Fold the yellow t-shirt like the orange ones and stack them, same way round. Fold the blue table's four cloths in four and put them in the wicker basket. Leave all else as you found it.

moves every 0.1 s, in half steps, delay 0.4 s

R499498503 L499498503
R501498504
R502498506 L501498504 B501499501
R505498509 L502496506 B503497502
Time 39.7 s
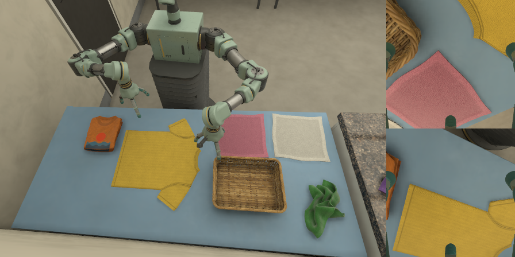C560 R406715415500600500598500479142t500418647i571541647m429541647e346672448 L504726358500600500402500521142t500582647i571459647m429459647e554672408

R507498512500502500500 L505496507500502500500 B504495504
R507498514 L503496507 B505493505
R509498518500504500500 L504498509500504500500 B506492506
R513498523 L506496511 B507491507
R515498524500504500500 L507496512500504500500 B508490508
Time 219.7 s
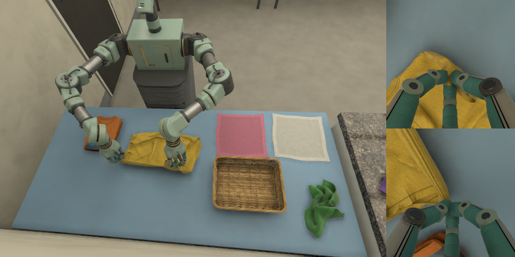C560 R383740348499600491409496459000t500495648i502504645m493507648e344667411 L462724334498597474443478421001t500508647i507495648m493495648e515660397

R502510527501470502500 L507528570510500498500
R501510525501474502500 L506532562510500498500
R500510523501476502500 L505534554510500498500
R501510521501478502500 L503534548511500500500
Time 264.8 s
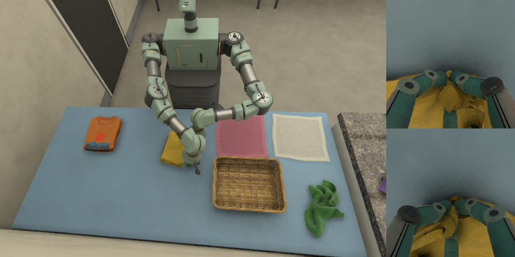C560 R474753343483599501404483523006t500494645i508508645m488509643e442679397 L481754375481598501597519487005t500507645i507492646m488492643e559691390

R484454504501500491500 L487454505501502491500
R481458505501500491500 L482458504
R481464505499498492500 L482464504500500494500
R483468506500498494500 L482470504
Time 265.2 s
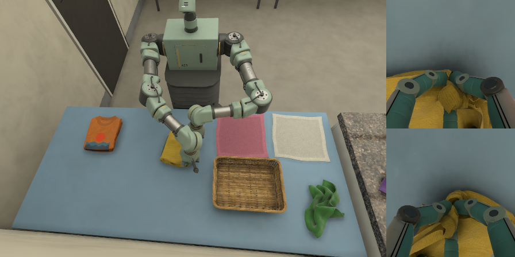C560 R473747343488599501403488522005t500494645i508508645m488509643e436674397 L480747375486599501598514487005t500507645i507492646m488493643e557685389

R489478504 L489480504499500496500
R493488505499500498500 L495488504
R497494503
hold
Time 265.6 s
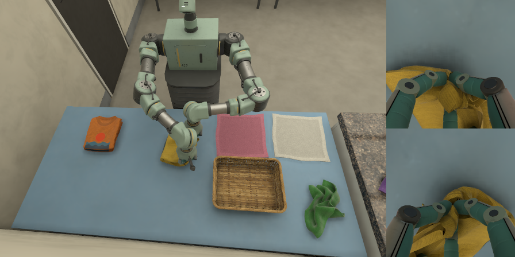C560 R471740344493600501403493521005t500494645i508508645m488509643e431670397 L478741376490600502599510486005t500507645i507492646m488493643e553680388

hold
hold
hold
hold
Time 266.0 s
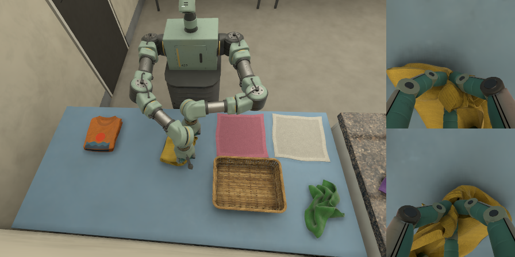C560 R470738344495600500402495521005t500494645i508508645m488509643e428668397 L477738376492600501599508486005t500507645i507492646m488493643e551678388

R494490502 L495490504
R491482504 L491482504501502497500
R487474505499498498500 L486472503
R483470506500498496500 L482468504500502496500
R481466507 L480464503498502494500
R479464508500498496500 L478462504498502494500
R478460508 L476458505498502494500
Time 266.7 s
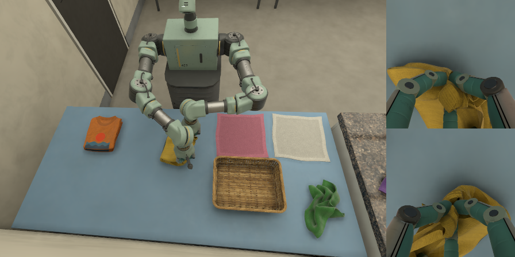C560 R470737344495600500402495521005t500494645i508508645m488509643e427668398 L477738376492600501599508486005t500507645i507492646m488493643e550677388

R475456507499496496500 L476456505500502494500
R473454508500496496500 L472452506500504494500
R471450509 L472450506500504494500
R469448509500500496500 L471448509498504494500
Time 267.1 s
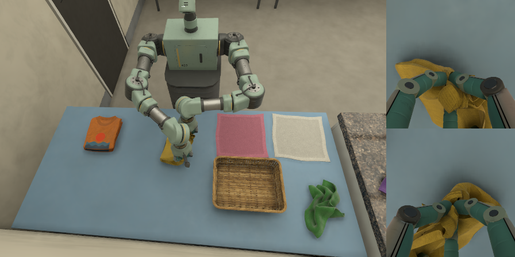C560 R467732345497600500402497520005t500494645i508508645m488509643e424664398 L474733376495600501599505485005t500507645i507492646m488493643e546673387

R467446510 L469446509499504496500
R464444511499504498500 L466444511499506498500
R462442512500506500500 L464442511500508500500
R458440514500508500500 L462440512500508500500
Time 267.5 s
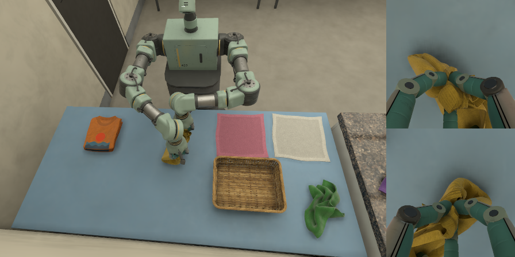C560 R464727345498600500402498519005t500494645i508508645m488508643e419660400 L470727376498600501599502483005t500507645i507492646m488493643e540667388

R458438514500508500500 L462438512500508500500
R456438514500508500500 L468438512500508500500
R459440515500510500500 L474440512500510500500
R461440517500518500500 L486440507500518500500
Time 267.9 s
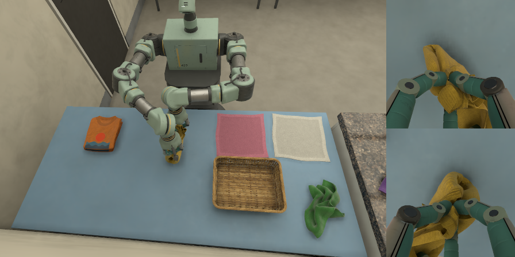C560 R458717347500600500402500520005t500494645i508508645m488508643e413655402 L464717378500600500598500480005t500507645i507492646m488493643e534660389

R464440518500526500500 L496440506500526500500
R467440519500536500500 L508440504500536500500
R468440523501540502500 L514440503500540500500
R471444526501544502500 L520444503500544500500
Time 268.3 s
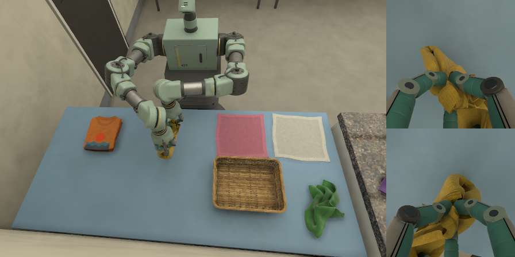C560 R451708348500600500403500524005t500494645i508508645m488509643e408649405 L459708379500600500597500475005t500507645i507492646m488493643e528654391

R478450526501544502500 L523450500500544500500
R486460526500546500500 L527460498500546500500
R495470526500548500500 L528470496500548500500
R502478527500550500500 L532478494500550500500
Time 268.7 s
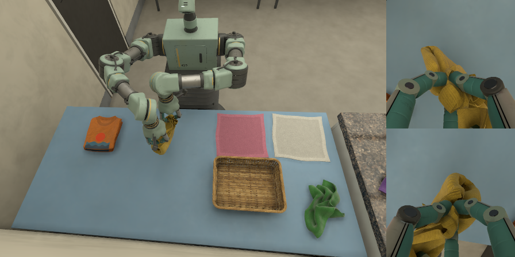C560 R445699351500600500408500540005t500494645i508508645m488509643e404643409 L459699380500600500591500460005t500507645i507492646m488493643e527647394

R504482528500552500500 L537484490500552500500
R505486530500552500500 L542486486500550500500
R507488531500550500500 L543488484500550500500
R507490531500548500500 L542490482500550500500
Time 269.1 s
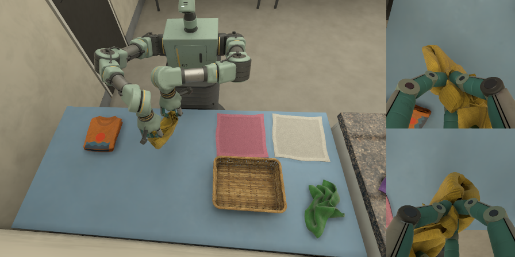C560 R442692355500600500421500562005t500494645i508508645m488509643e401639412 L462692379500600500579500438005t500507645i506492646m488494643e530642396

R507492531500548500500 L539492483500548500500
R507494529500546500500 L536494482500546500500
R508496527500544500500 L530496484500542500500
R510498526500540500500 L528498483500540500500
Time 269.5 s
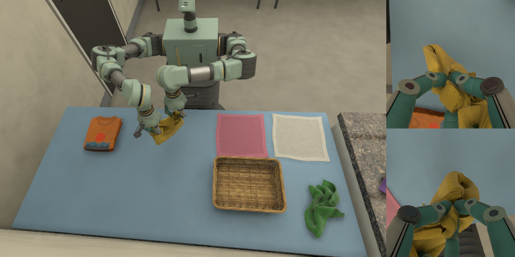C560 R442690359500600500442500581005t500494645i508508645m489509642e398638414 L468690377500600500558500419004t500507645i506491646m487494643e535639397

R511498524500536500500 L524498485498536501500
R512498521500534500500 L522498485498534501500
R513498518502532499500 L518498487500532500500
R513496518502530499500 L517496487500530500500
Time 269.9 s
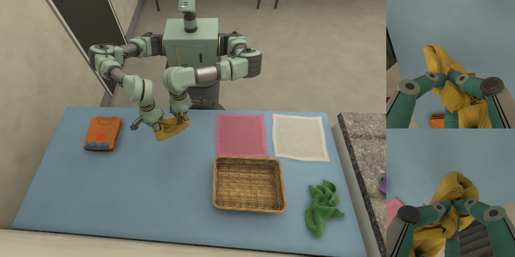C560 R443689363500600500464500593005t500494645i508508645m489510642e396637415 L474689374500600501536500407004t500507645i505491646m487494643e539639397

R513498517502526499500 L515496488500526500500
R511498517500524500500 L513496489500524500500
R509498514500520500500 L511498489500520500500
R506498511500514500500 L508498493500514500500
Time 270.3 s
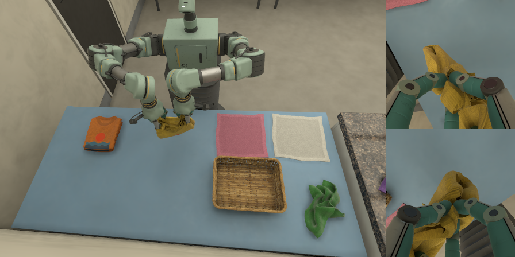C560 R445689366500600500483500599005t500494645i508508645m490510642e395637416 L477689371500600500517500401004t500507645i505491646m487495643e542638398

hold
L503498501
hold
hold
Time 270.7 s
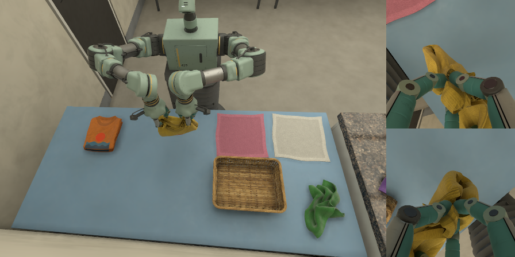C560 R447689369500600500497500600005t500494645i508508645m490510642e395637416 L479689368500600500503500400004t500507645i504491646m487495643e542638398

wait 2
R503496501 L503498503
R504496500
hold
L503498503
R501498504
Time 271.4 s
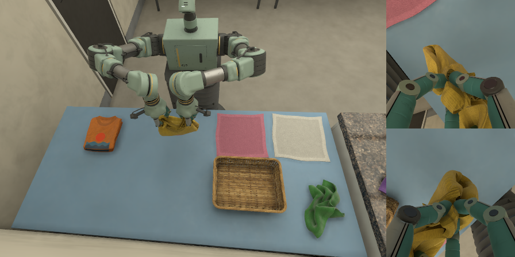C560 R447689369501600500500500600005t500494645i508508646m490510642e395637416 L479689368500600500499500400004t500507645i504491646m487495643e543638398

hold
hold
hold
hold
hold
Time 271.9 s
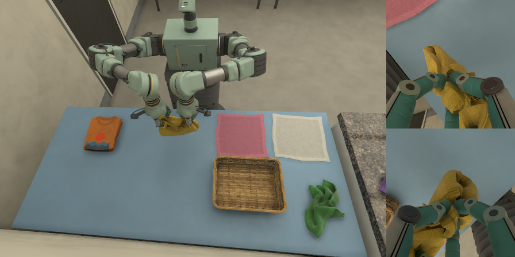C560 R448689369501600500500500600005t500494645i508508646m490510642e395637416 L480689368500600500500500400004t500507645i504491646m487495643e543638398

B500497500
B500491500
B500482500
B500473500
B500464500
B499457499
B499449499
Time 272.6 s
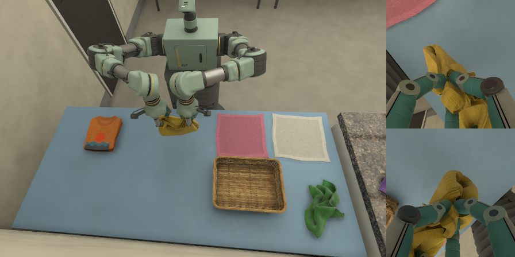C560 R447689369500600500500500600005t500494645i508508646m490510642e394637416 L479689368500600500500500400004t500507645i504491646m487495643e542638398

B499443499
B500438500
B500434500
B500430500
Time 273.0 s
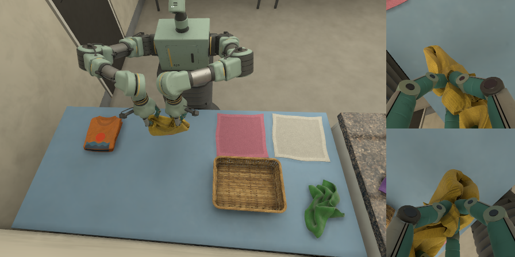C560 R434689370500600500500500600005t500494645i508508646m490510642e381637417 L466689369500600500499500400004t500507645i504491646m487495643e528638399

B499427499
B499426499
B499426499
B499427500
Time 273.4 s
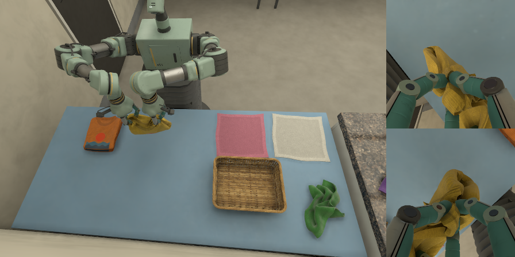C560 R410689373500600500500500600005t500494645i508508646m490510642e357637420 L442689372500600500499500400004t500507645i504491646m487495643e505638401

B499429499
B500432499
B500437499
B500442500
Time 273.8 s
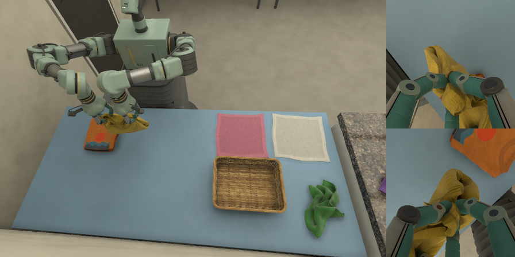C560 R380689376501600500500500600005t500494645i508508646m490510642e328637423 L412689375500600500499500400004t500507645i504491646m487495643e475638404

B499448500
B499455500
B499463500
B500472500
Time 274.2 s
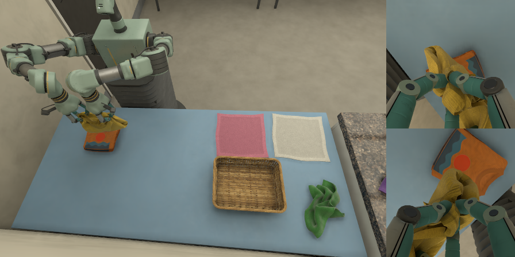C560 R352689379501600500501500600005t500494645i508508646m490510642e300637426 L384689378500600500499500400004t500507645i504491646m487495643e448638407

B500480500
B500489499
hold
hold
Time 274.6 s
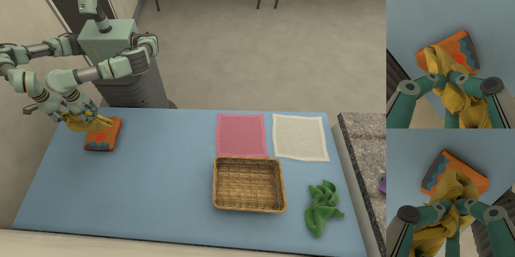C560 R334689381501600500501500600005t500494645i508508646m490510642e282637428 L365689380500600500499500400004t500507645i504491646m487495643e430638409

hold
hold
hold
R499498503
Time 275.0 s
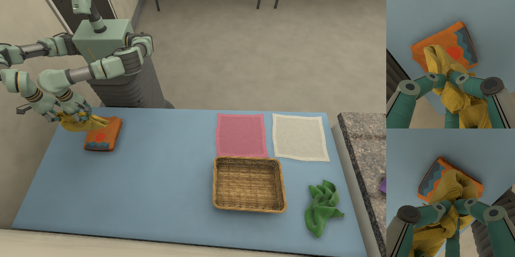C560 R328689381501600500501500600005t500494645i508508646m490510642e276637428 L360689380500600500499500400004t500507645i504491646m487495643e424638409

hold
hold
hold
hold
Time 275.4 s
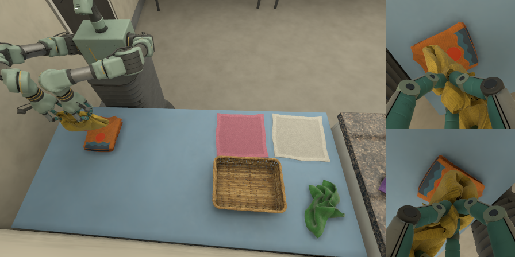C560 R329689381501600500501500600005t500494645i508508646m490510642e276637429 L360689380500600500499500400004t500507645i504491646m487495643e424638409

hold
hold
hold
hold
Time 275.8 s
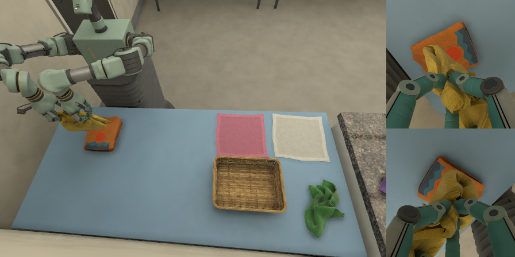C560 R329689381501600500501500600005t500494645i508508646m490510642e276637428 L360689380500600500499500400004t500507645i504491646m487495643e424638409

hold
R502498495494500500500 L504498494494500500500
R504500488487500500500 L506500487487500500500
R505504479479500501500 L507504478479500501500
R507506474474500504500 L509506473474500504500
R507510467467502504500 L509510467467500504500
R506514466465502504500 L509512462465500503500
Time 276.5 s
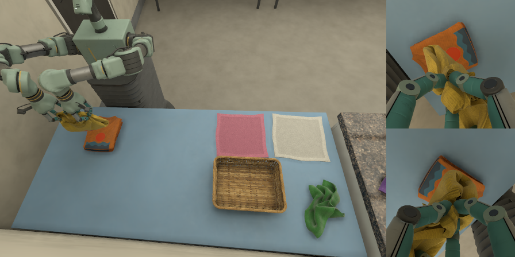C560 R329689381501600499501501600005t500494645i508508646m490510642e276637428 L360689380500600499499499400004t500507645i504491646m487495643e424638409

R506518464463502503500 L507516461463500503500
R504520464461500504500 L505520462460500502500
R502522465462500501500 L501522463461500504500
R502524465465500503500 L500524466465500503500
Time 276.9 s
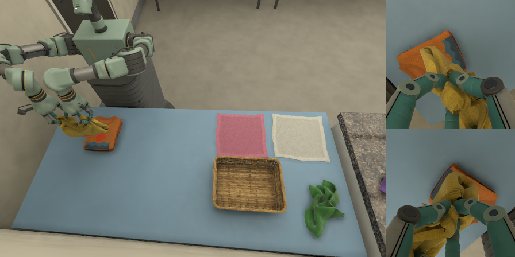C560 R330691376499599485501515599005t500494645i508508645m490510642e275638428 L361691374499599485499485401004t500507646i504491646m487495643e427639409

R500528466467500502500 L499528468467500504500
R499532468469500503500 L500530470471500502500
R498532473471500502500 L498532473471500502500
R498530477475500501500 L499530475475500503500
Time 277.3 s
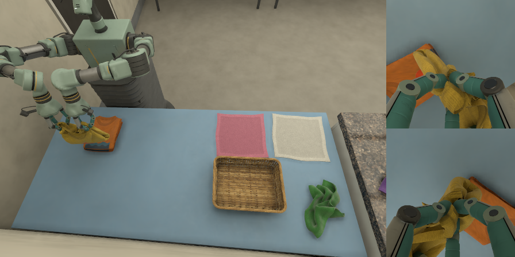C560 R330694369497594465501535594005t500494645i508508645m490510642e273640428 L362694367497593464499464407004t500507646i504491645m487495643e431640409

R497526482479500501500 L497528482477500502500
R497522486482500503500 L499522485482500503500
R499514492 L499514492
Li468525466
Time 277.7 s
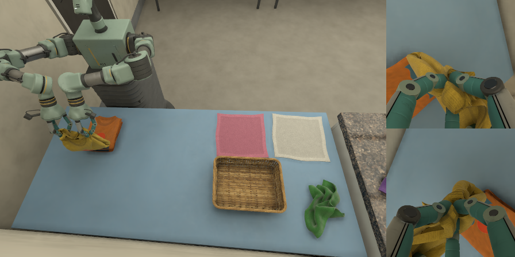C560 R330699363495586450500550586005t500494645i508508645m490510642e271644427 L361699362496586450500450414004t500507646i504491645m487496643e432644408

R500500500
hold
hold
hold
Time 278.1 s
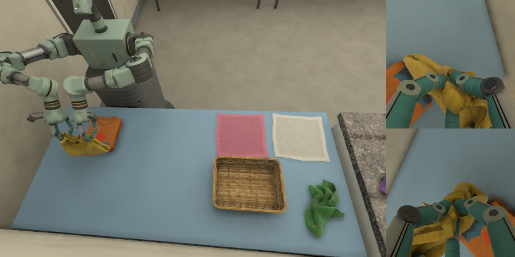C560 R329703360494581442500558581005t500494645i508508645m490509642e270647426 L361703359495581442500442419004t500507646i504491645m487496643e433647406

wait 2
R501506508497500499500 L503508507
R503518514 L503518514497500499500
R503528520 L504528522496500500500
R504530526496500501500 L506528528
R504522535 L507520536
R506512545 L508512544498500501500
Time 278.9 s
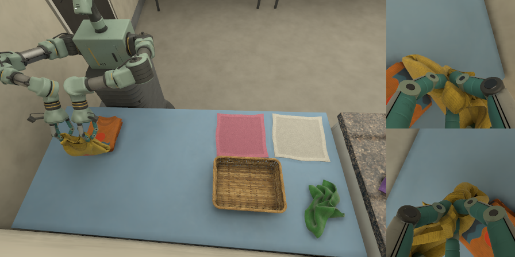C560 R329703360494581442500558581005t500494645i508508645m490509642e270648426 L361703359495581442501442419004t500507646i504491645m487496643e433647406

R506504555 L508504555
R506500566 L507500564
R506500573 L506498573
R505500577 L507500576
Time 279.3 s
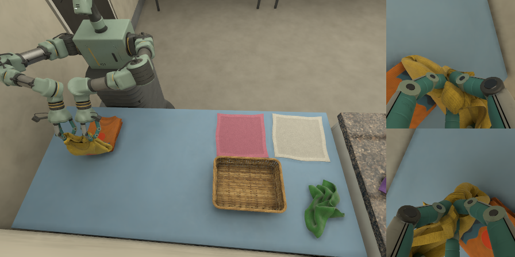C560 R330708364494580440500560580005t500494645i508508645m490509642e269650426 L361708362495580440500440420004t500507646i504491645m487496643e434649406

R505504577 L506504579
R505508577502500499500 L507510576502500499500
R507516576 L507516576
R507522576 L507522574
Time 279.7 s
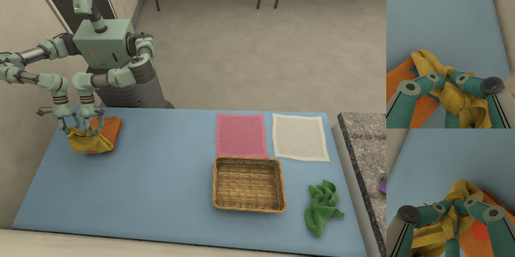C560 R331709373494580440499560580005t500494645i508508645m490509642e268648427 L363709371494580440500440420004t500507646i504491645m487496643e435648406

R508528572504500499500 L506526573504500499500
R506530568504500500500 L506530568
R504532562506500500500e511508489 L506532562506500500500
R505534558509500501500e510510488 L507536557508500499500
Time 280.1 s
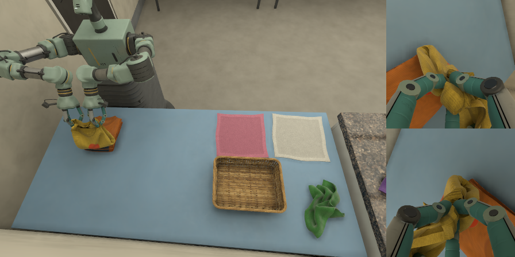C560 R332710385495580440500560580005t500494645i508508645m490509642e267647428 L364710383494580440500440420004t500507646i504491645m487496643e434646407

R504536552511500500500e510516488 L506538551511500500500
R505540547511500500500e507522485 L505538547512500498500
R504540539510500498500 L504538539510500498500
R503538535510500498500 L503536535510500498500
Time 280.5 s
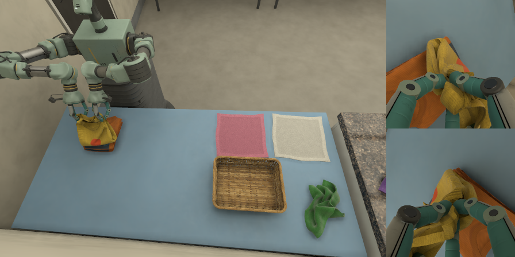C560 R333715396495581442500558581005t500494645i508508645m490509642e269648427 L365715394495581441500441419004t500507646i504491645m487496643e430647406

R502534529508500499500 L502534529508500499500
R503528525506500500500 L503530525506500500500
R503518518 L502520516
R502508510
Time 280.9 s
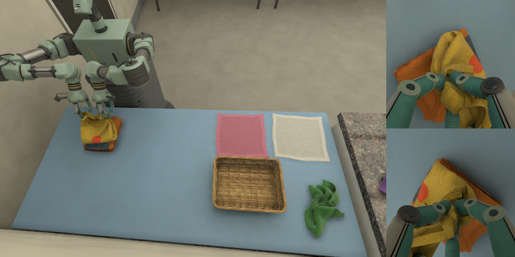C560 R334722403495584446500554584005t500494645i508508645m490509642e271650424 L365722402495584446500446416004t500507646i504491645m487496643e428650404

hold
L501498504
hold
hold
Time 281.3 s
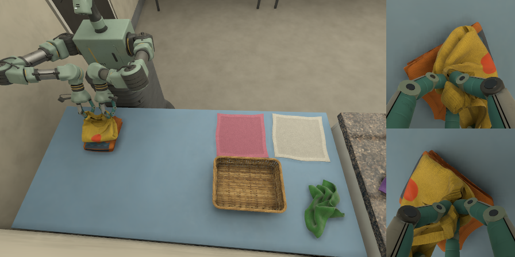C560 R334727407496586449500551586005t500494645i508508645m490509642e272654422 L366727406495586450500449414004t500507646i504491645m487496643e426654403

R500488496 L500488496
R500480489498500501500 L500478489498500501500
R499468481496500501500 L499468481496500500500
R500464477494500500500 L500464477494500500500
R498460473494500500500 L500460472494500500500
R499458468494500500500 L499458468494500500500
